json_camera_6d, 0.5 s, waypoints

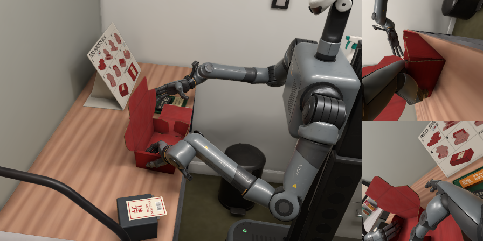R -54 -91 1551, -21 70 -69, -96 -1 28, 96, tips 17 -31 110, 31 125 111, 6 126 112, -20 125 109. L -114 155 1352, -75 46 48, -19 55 -81, 13, tips 16 -34 122, 25 -65 124, 6 -63 124, -14 -61 121. Base. Camera 931, 6 -82 -56
{"right": {"position": [-0.054, -0.091, 1.551], "rotation": [-0.188, -0.718, -0.670, -0.960, -0.011, 0.281], "gripper": 0.096, "thumb": [0.017, -0.031, 0.110], "index": [0.031, 0.125, 0.111], "middle": [0.006, 0.126, 0.112], "ring": [-0.020, 0.125, 0.109]}, "left": {"position": [-0.114, 0.155, 1.352], "rotation": [0.638, 0.701, 0.320, -0.193, 0.547, -0.814], "gripper": 0.013, "thumb": [0.016, -0.034, 0.122], "index": [0.025, -0.065, 0.124], "middle": [0.006, -0.063, 0.124], "ring": [-0.014, -0.061, 0.121]}, "base": [0.000, 0.000, 0.000]}

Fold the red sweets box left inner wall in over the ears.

{"right": {"position": [-0.060, -0.061, 1.537], "rotation": [-0.189, -0.719, -0.668, -0.958, -0.016, 0.288], "gripper": 0.096, "thumb": [0.017, -0.031, 0.110], "index": [0.031, 0.125, 0.111], "middle": [0.006, 0.126, 0.112], "ring": [-0.020, 0.125, 0.109]}, "left": {"position": [-0.115, 0.160, 1.353], "rotation": [0.641, 0.698, 0.318, -0.190, 0.546, -0.816], "gripper": 0.000, "thumb": [0.022, -0.066, 0.107], "index": [0.024, -0.046, 0.117], "middle": [0.006, -0.050, 0.119], "ring": [-0.014, -0.056, 0.119]}, "base": [0.000, 0.000, 0.000]}
